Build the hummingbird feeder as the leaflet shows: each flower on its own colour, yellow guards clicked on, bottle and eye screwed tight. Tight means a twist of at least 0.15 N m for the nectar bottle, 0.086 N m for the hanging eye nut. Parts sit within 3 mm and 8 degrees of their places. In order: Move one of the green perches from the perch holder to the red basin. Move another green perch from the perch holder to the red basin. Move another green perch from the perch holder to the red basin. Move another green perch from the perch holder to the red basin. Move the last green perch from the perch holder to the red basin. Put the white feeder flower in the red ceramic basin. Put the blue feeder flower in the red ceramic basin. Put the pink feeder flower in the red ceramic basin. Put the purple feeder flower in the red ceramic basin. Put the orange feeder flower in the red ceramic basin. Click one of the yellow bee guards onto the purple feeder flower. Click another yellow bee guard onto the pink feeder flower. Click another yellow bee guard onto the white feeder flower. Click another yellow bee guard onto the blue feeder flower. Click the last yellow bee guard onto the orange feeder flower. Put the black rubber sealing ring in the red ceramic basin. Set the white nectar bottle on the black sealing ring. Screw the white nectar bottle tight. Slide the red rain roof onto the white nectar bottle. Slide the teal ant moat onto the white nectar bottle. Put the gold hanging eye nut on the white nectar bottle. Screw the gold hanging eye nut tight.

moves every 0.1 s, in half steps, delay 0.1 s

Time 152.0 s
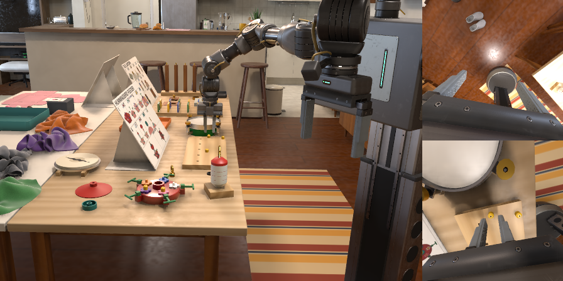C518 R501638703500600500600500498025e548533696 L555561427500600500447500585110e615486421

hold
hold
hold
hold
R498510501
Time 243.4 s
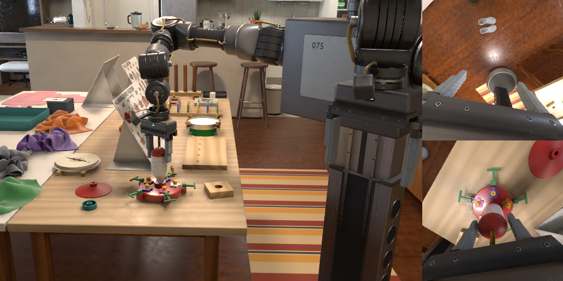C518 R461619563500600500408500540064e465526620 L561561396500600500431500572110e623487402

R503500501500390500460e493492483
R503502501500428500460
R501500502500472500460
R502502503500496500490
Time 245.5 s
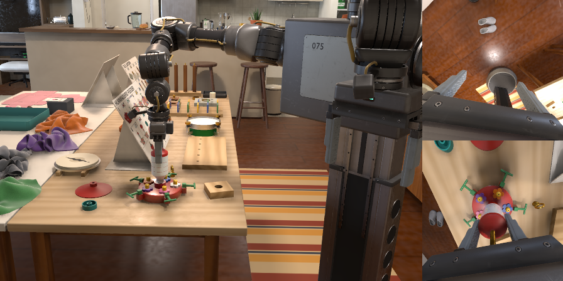C518 R461619563500600500516500599053e465526620 L561561396500600500431500572110e623487402

R503506501497618499500
R503506501498618501500e494496490
R503506501498618501500
R503506501498620501500
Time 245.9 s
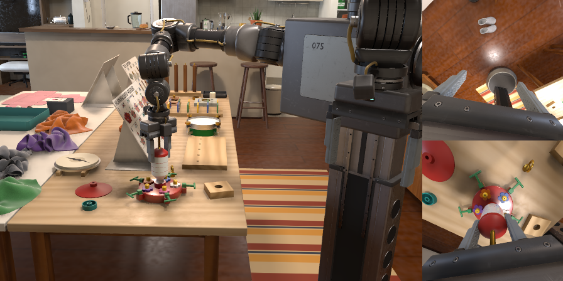C518 R461619563500600500584500555053e465526620 L561561396500600500431500572110e623487402

R503506501498620501500
R502506499498618501500
R502506499498620501500e494498490
R500506500498620501500
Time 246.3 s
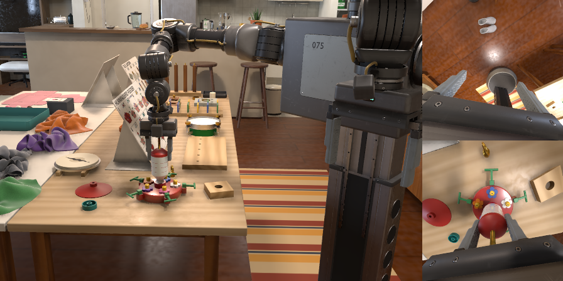C518 R462620563500600500597500475053e465527620 L561561396500600500431500572110e623487402

R500506500498618501500
R500506500499618503500
R500506500499612503500
R501506502499574503500
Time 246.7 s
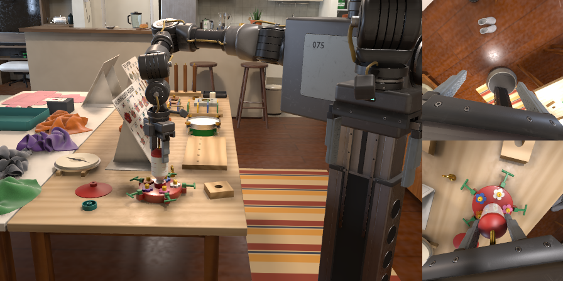C518 R462620563500600500548500412053e465528620 L561561396500600500431500572110e623487402

R501506502499530503514
R501504502501506502511
hold
R500504500
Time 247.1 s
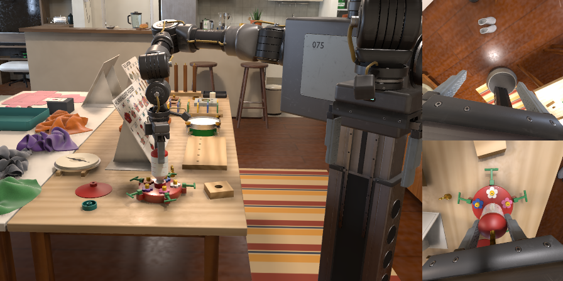C518 R462620563500600500527500404064e465528620 L561561396500600500431500572110e623487402

R500502500498492501500
R503500501498454501500e496492489
R504498503500412500500
R501498502500388500500
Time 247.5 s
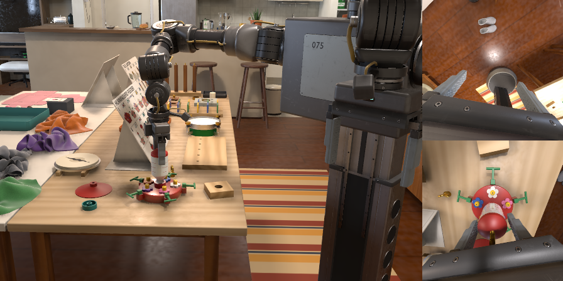C518 R462620563499600499546500411064e465528620 L561561396500600500431500572110e623487402

R501500502500384500500
R501502502501384502500e492492486
R501502502501382502500
R503500501500382500500
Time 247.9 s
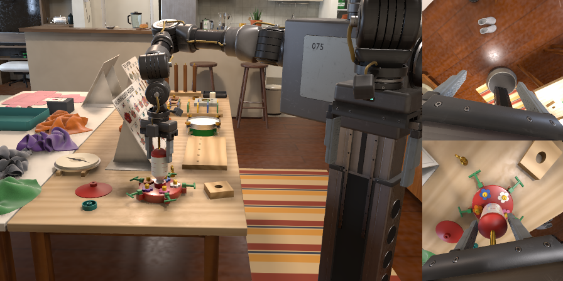C518 R461620563499600499596500473064e465527620 L561561396500600500431500572110e623487402

R503502501500384500500
R503502501500384500500
R501502502501382502500e492494482
R501500502501382502500
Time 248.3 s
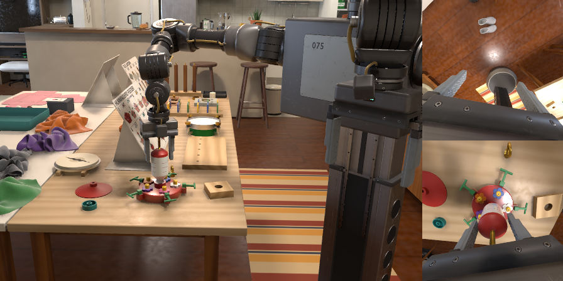C518 R462620563500600500585500552064e465527620 L561561396500600500431500572110e623487402

R501500502500384500500
R504500503500384500500
R503502501500384500500e492492486
R501502502500384500500
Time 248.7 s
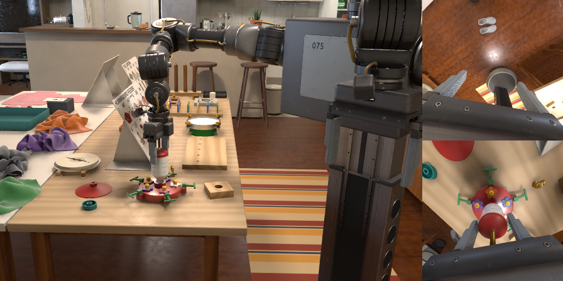C518 R462620563500600500519500598064e465527620 L561561396500600500431500572110e623487402

R501500502500382500500
R502500503501382502500
R503502501501382502500e492496486
R503502501500382500500
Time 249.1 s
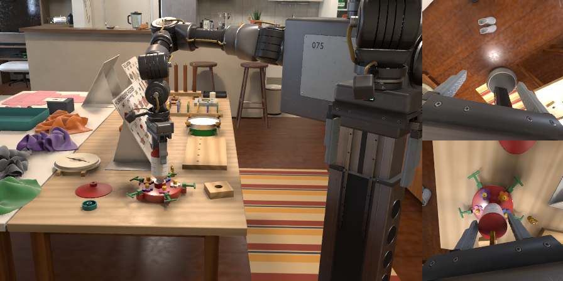C518 R461620563500600500449500586064e465527620 L561561396500600500431500572110e623487402

R503500501500384500500
R501500502500382500500e494494485
R501502502500392500460
R501500502500428500460
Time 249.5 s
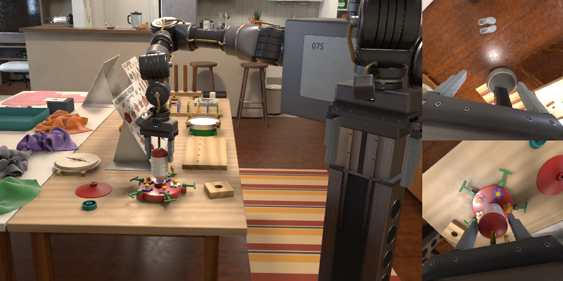C518 R461620563500600500401500511064e465526619 L561561396500600500431500572110e623487402

R502500503500472500460
R502500503500496500490
R501500502500500500490
R501500502500500500490
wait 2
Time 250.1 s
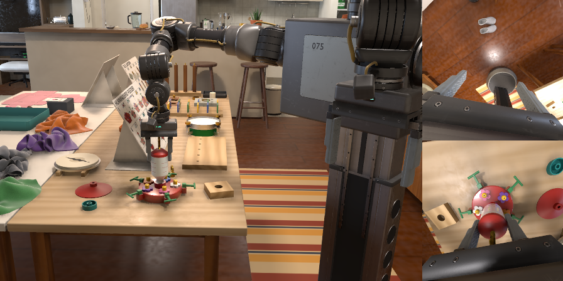C518 R461620563500600500401500489053e465526619 L561561396500600500431500572110e623487402

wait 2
R502502503500546500500
R502502503500592500500e494500485
R502502503500616500500
R502502503500616500500
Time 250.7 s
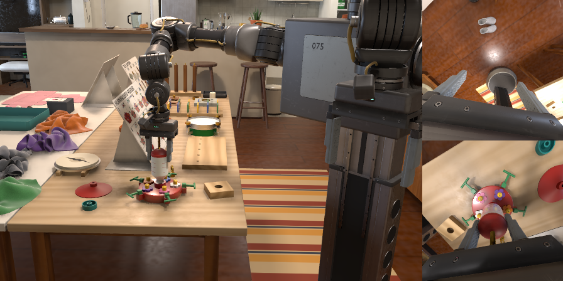C518 R461620563500600500408500539053e465526619 L561561396500600500431500572110e623487402

R502502503498616501500e495496487
R503502501498618501500
R503502501498618501500
R503502501499616498500
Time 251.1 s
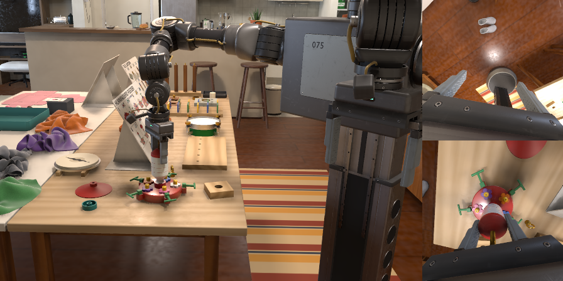C518 R461620563500600500467500594053e465526619 L561561396500600500431500572110e623487402

R503502501497616499500
R503502501498616501500e495496491
R503502501498616501500
R503502501498616501500
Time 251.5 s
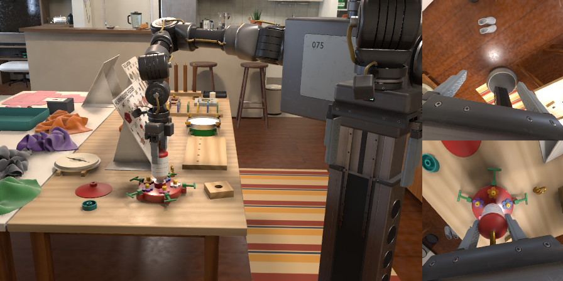C518 R461620563500600500546500589053e465526619 L561561396500600500431500572110e623486402

R503502501498618501500
R503502501498618501500
R503502501498616501500e496498489
R503502501498616501500
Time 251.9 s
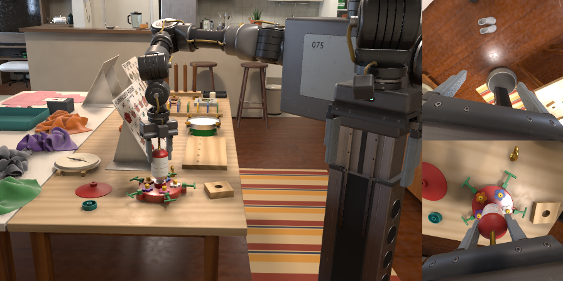C518 R462620563500600500597500526053e465527620 L561561396500600500431500572110e623487402

R502502499498618501500
R502502499498618501500
R500502500498616501500
R500502500498618501500e496498489
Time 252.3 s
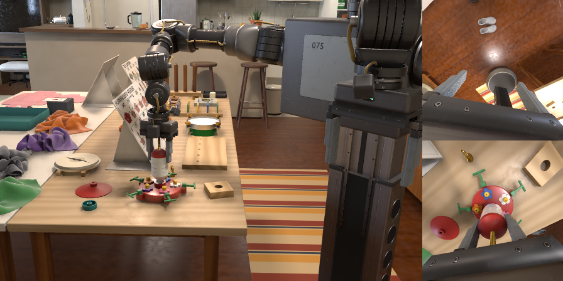C518 R462620563500600500584500446053e465528620 L561561396500600500431500572110e623487402

R501502502499616503500
R500502500499610503500
R501502502499572503500
R501502502499528503515
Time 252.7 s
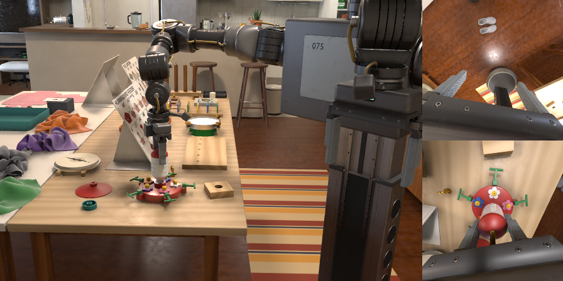C518 R462620563500600500529500404053e465528620 L561561396500600500431500572110e623487402

R501502502501504502511
hold
hold
R501500502500492500500
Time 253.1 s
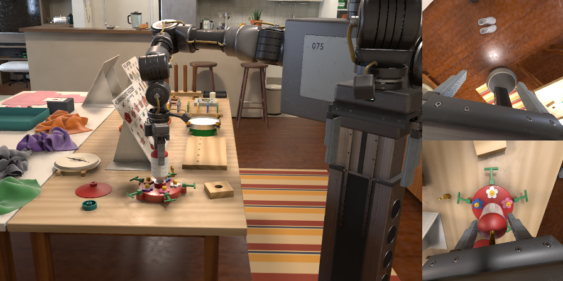C518 R461621563499600500527500404064e465528620 L561561396500600500431500572110e623487402

R501500502500454500500
R501500502500410500500e493490488
R503500501500386500500
R503500501500380500500
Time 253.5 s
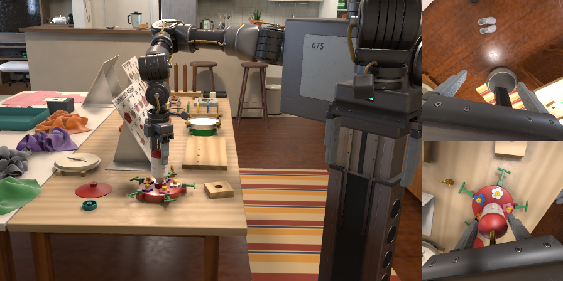C518 R461620563500600500563500423064e465528620 L561561396500600500431500572110e623487402

R503502501500380500500
R501500502500382500500
R501500502500380500500e493492488
R504500503500380500500
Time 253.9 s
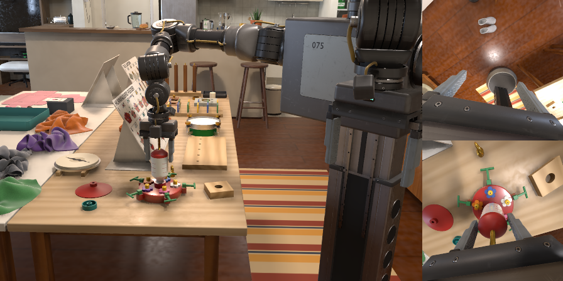C518 R461620563500600500600500507064e465527620 L561561396500600500431500572110e623487402

R503500501499380503500
R503500501501380502500
R501502502500382500500e493496483
R501502502500380500500
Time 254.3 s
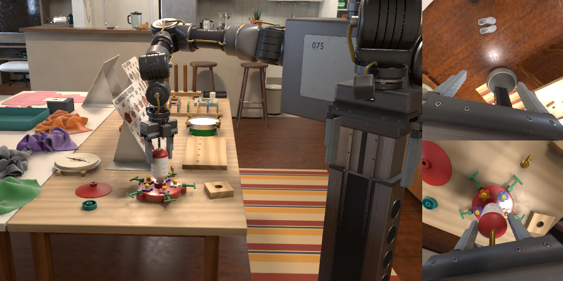C518 R462620563500600500561500579064e465527620 L561561396500600500431500572110e623487402

R501502502500380500500
R502500503501380502500
R501500502500382500500e493494483
R503500501500380500500
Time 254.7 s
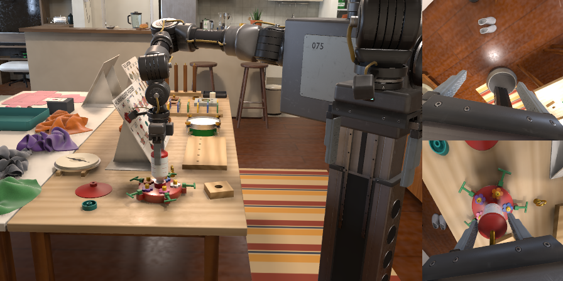C518 R462620563500600500481500598064e465527620 L561561396500600500431500572110e623487402

R503500501500382500500
R501502502500380500500e493496483
R501502502500380500500
R501500502498380501500
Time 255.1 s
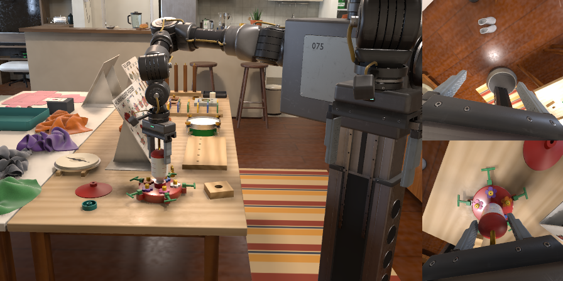C518 R461620563500600500414500551064e465526619 L561561396500600500431500572110e623487402

R504500503498380501500e496496489
R502502503501380502500
R501502502501382502500
R503502501500388500460
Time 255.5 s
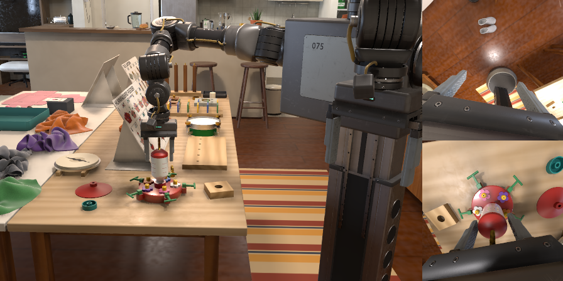C518 R461620563499600500405499469064e465526619 L561561396500600500431500572110e623487402

R503500501500428500460
R501500502500470500460e493492483
R501500502500494500460
R501500502500500500490
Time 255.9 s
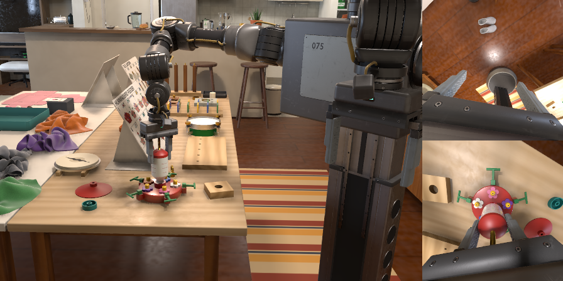C518 R462620563499600500420499440053e465526619 L561561396500600500431500572110e623487402

R501500502500502500490
R501500502500502500490
hold
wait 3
R501504502500546500500
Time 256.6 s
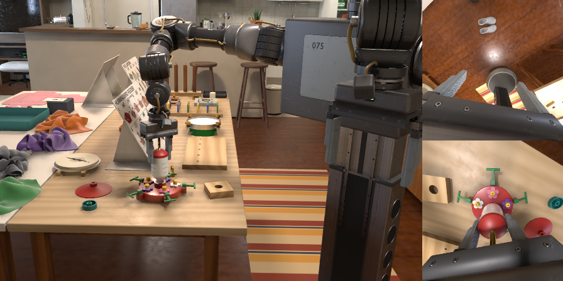C518 R462620563499600500419499441053e465526619 L561561396500600500431500572110e623487402

R501506502500592500500
R501506502500614500500
R501506502500618500500e493502483
R502506503500620500500
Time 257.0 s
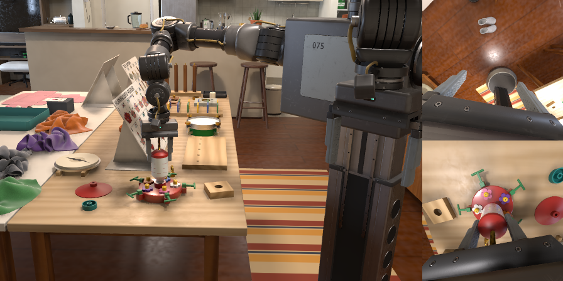C518 R461620563499600500400499497053e465526619 L561561396500600500431500572110e623487402

R502506503500618500500e493496488
R502506503497618499500
R504506503497620499500
R503506501497618499500
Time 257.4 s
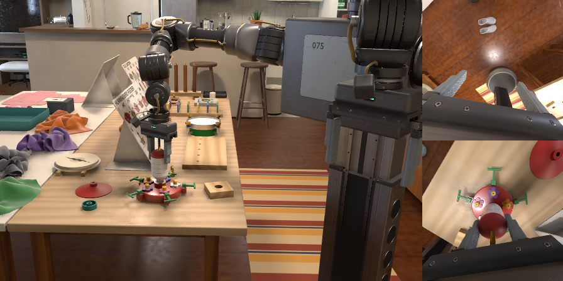C518 R461621563499600500431500572053e465527619 L561561396500600500431500572110e623487402

R503506501499618498500
R503506501497618499500e496502489
R503506501497616499500
R503506501497618499500
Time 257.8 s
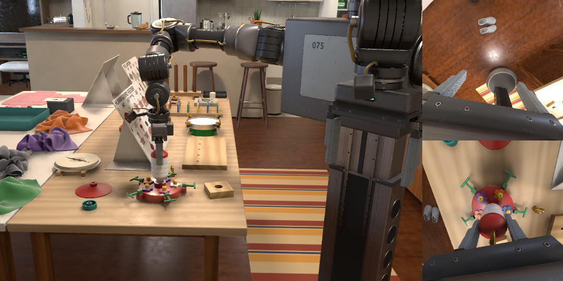C518 R461621563500600500506500600053e465527619 L561561396500600500431500572110e623487402

R503506501497618499500e496498493
R503506501497618499500
R503506501498618501500
R503506501498620501500
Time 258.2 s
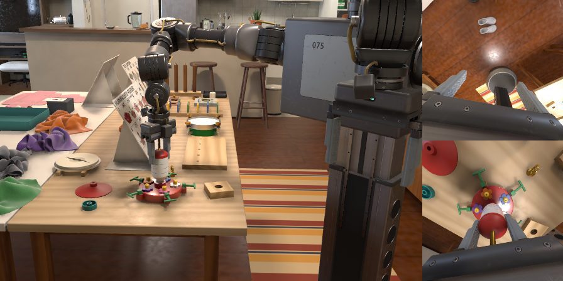C518 R461621563500600500578500563053e465527619 L561561396500600500431500572110e623487402

R503506501498618501500
R503506501498616501500e496500489
R503506501498614501500
R502506499498604501500
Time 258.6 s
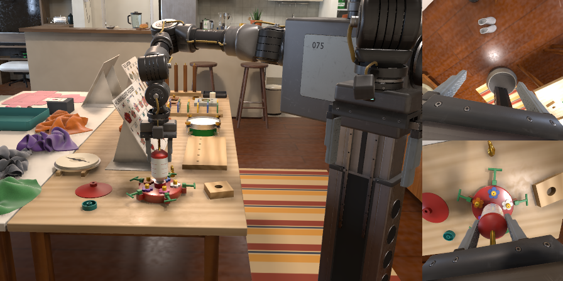C518 R462621563500600500599500486053e465528620 L561561396500600500431500572110e623487402

R500506500499588503500
R500506500499564503500
R501506502499546503500
R501506502499524503500
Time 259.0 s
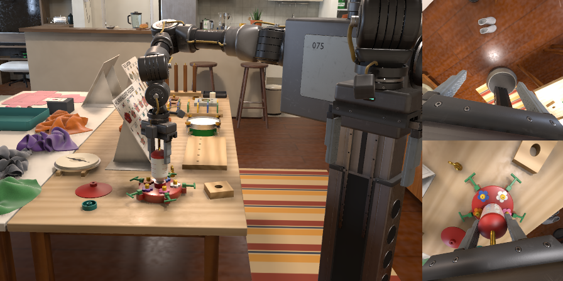C518 R462621563500600500576500435053e465529620 L561561396500600500431500572110e623487402

hold
hold
R501504502499502503521
R501502502
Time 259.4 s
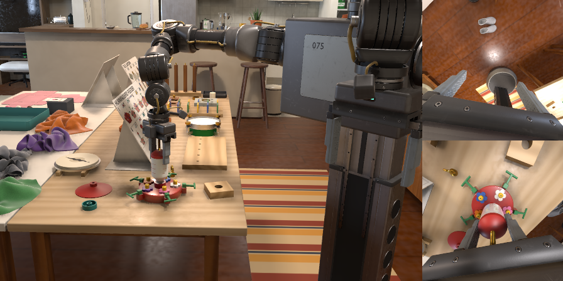C518 R462621563500600499572500430053e465529620 L561561396500600500431500572110e623487402

R500500500
hold
R503500501500500500500
hold
hold
